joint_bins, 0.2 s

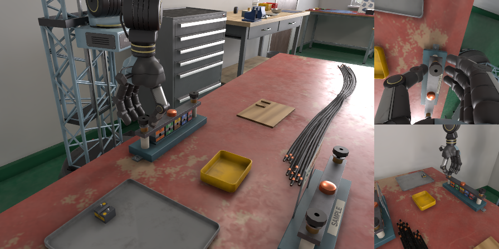R joints 25 41 -31 108 28 41 118, 466 -477 125, -5 0 -100, -98 17 5, 40, tips 0 -33 176, 30 31 178, 0 30 178, -30 30 178. Torso joints 490. Camera 812 -1107 477, -29 84 -47, 94 34 3

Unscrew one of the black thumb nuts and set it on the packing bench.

118 134 111 126 149 138 188 52 128 129 128 128 127 128 128 127 128 128 127 128 128
